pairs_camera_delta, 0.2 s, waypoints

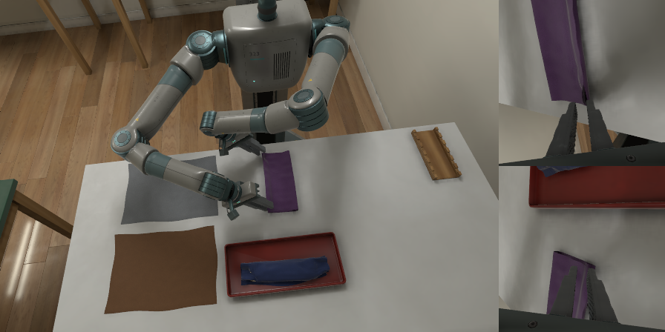R 63 143 1109, 66 32 68, -75 38 54, 17. L 42 -61 1232, 66 32 68, -75 38 54, 17. Base. Camera 1934, -6 -51 -86

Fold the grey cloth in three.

R: position x=-10 y=-5 z=-10 rotation rx=-0.1 ry=-0.1 rz=+0.0 | L: position x=-11 y=-6 z=-10 rotation rx=-0.2 ry=-0.3 rz=+0.2 | base forward=+0 left=+0 turn_left=+0.0
